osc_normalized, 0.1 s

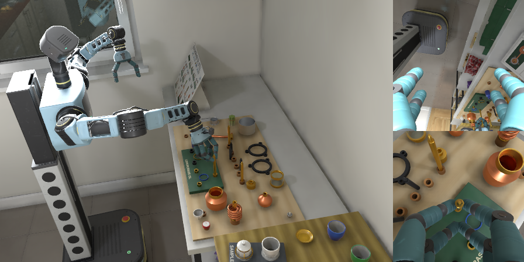R 585 -292 114, 28 -44 -86, -81 -58 3, 4, tips 19 -9 129, 19 11 131, -19 5 130, -19 -5 130. L 308 300 257, 5 -34 -94, 99 16 0, 99, tips 19 58 131, 19 -57 131, -19 -57 131, -19 57 131. Base. Camera 329 -1493 1110, 14 81 -57, 97 -22 -8

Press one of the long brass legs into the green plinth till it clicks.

[-0.002, -0.001, 0.003, 0.000, 0.000, 0.000, 1.00, 0.001, -0.040, 0.030, 0.000, 0.054, 0.069, 0.000, 0.051, 0.065, 0.000, -0.051, 0.065, -0.002, 0.000, 0.000, 0.000, 0.000, 0.000, -0.78, 0.000, 0.000, 0.000, 0.000, 0.000, 0.000, 0.000, 0.000, 0.000, 0.000, 0.000, 0.000, 0.000, 0.000, 0.000]
